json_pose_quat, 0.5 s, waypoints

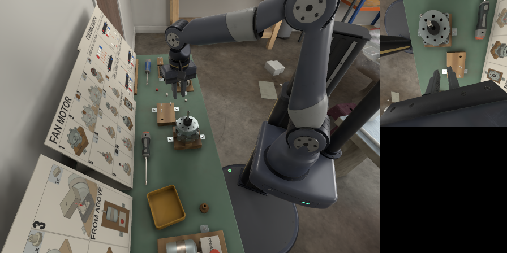R 25 -445 144, 0 1 -100, 70 -72 0, 20. Base. Camera 592 -210 652, -63 -20 -75, -36 93 5
{"arm": {"position": [0.025, -0.445, 0.144], "rotation": [0.003, -0.927, -0.376, -0.003], "gripper": 0.020}, "base": [0.000, 0.000, 0.000]}

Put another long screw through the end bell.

{"arm": {"position": [-0.021, -0.505, 0.080], "rotation": [0.002, -0.967, -0.253, -0.001]}}
